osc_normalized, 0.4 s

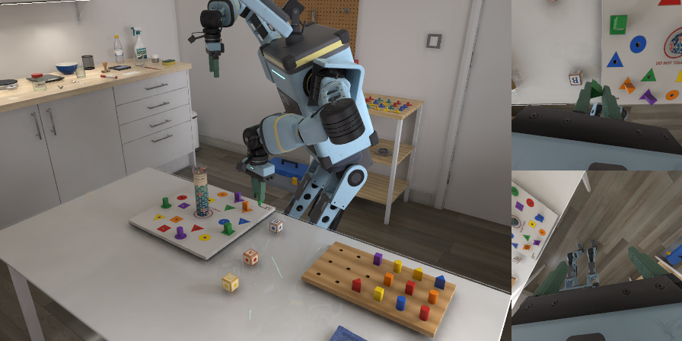R 361 -237 425, 0 0 -100, 0 -100 0, 110. L 318 334 125, -1 0 -100, 42 -91 0, 20. Base. Camera 615 1527 778, -21 -88 -42, -97 24 -1

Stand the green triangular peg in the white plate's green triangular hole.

[0.000, 0.000, 0.000, 0.000, 0.000, 0.000, -1.00, 0.305, -0.489, -0.001, 0.001, 0.003, -0.241, 1.00, 0.000, 0.000, 0.000]
